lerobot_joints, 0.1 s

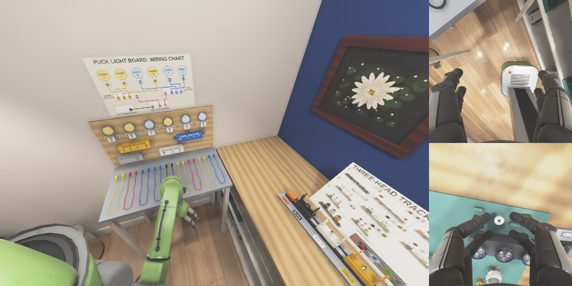R joints 90 -12 59 63 123 144 -10, 79 -608 85, 0 1 -100, 74 68 1, 31, tips 18 -24 147, 18 24 146, -18 24 147, -18 -23 146. L joints 8 -28 51 92 67 -156 148, 390 243 79, 0 0 -100, 0 -100 0, 126, tips 18 74 147, 18 -74 147, -18 -74 147, -18 74 147. Torso joints 772. Base. Camera 115 17 791, 77 17 -62, 22 -98 0
{"right_j1.pos": 90.2, "right_j2.pos": -11.8, "right_j3.pos": 59.0, "right_j4.pos": 63.1, "right_j5.pos": 123.2, "right_j6.pos": 143.8, "right_j7.pos": -9.6, "right_grip.pos": 25, "right_thumb_x.pos": 18.5, "right_thumb_y.pos": -23.6, "right_thumb_z.pos": 146.7, "right_index_x.pos": 18.4, "right_index_y.pos": 23.7, "right_index_z.pos": 146.5, "right_middle_x.pos": -18.4, "right_middle_y.pos": 23.6, "right_middle_z.pos": 146.7, "right_ring_x.pos": -18.4, "right_ring_y.pos": -23.3, "right_ring_z.pos": 146.4, "left_j1.pos": 8.4, "left_j2.pos": -27.8, "left_j3.pos": 51.3, "left_j4.pos": 92.3, "left_j5.pos": 66.7, "left_j6.pos": -155.7, "left_j7.pos": 148.1, "left_grip.pos": 100, "left_thumb_x.pos": 18.4, "left_thumb_y.pos": 74.0, "left_thumb_z.pos": 146.6, "left_index_x.pos": 18.4, "left_index_y.pos": -74.1, "left_index_z.pos": 146.5, "left_middle_x.pos": -18.4, "left_middle_y.pos": -74.1, "left_middle_z.pos": 146.5, "left_ring_x.pos": -18.4, "left_ring_y.pos": 74.1, "left_ring_z.pos": 146.5, "t1.pos": 771.6, "forward.pos": 0.0, "left.pos": 0.0, "turn_left.pos": 0.0}

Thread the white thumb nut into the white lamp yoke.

{"right_j1.pos": 90.5, "right_j2.pos": -10.5, "right_j3.pos": 53.4, "right_j4.pos": 65.2, "right_j5.pos": 127.0, "right_j6.pos": 138.4, "right_j7.pos": -5.5, "right_grip.pos": 25, "right_thumb_x.pos": 18.5, "right_thumb_y.pos": -23.2, "right_thumb_z.pos": 146.7, "right_index_x.pos": 18.4, "right_index_y.pos": 23.6, "right_index_z.pos": 146.5, "right_middle_x.pos": -18.4, "right_middle_y.pos": 23.9, "right_middle_z.pos": 147.0, "right_ring_x.pos": -18.4, "right_ring_y.pos": -23.8, "right_ring_z.pos": 146.9, "left_j1.pos": 8.4, "left_j2.pos": -27.7, "left_j3.pos": 51.3, "left_j4.pos": 92.3, "left_j5.pos": 66.6, "left_j6.pos": -155.7, "left_j7.pos": 148.1, "left_grip.pos": 100, "left_thumb_x.pos": 18.4, "left_thumb_y.pos": 74.0, "left_thumb_z.pos": 146.6, "left_index_x.pos": 18.4, "left_index_y.pos": -74.1, "left_index_z.pos": 146.5, "left_middle_x.pos": -18.4, "left_middle_y.pos": -74.1, "left_middle_z.pos": 146.5, "left_ring_x.pos": -18.4, "left_ring_y.pos": 74.1, "left_ring_z.pos": 146.5, "t1.pos": 771.6, "forward.pos": 0.1, "left.pos": 0.0, "turn_left.pos": 0.0}
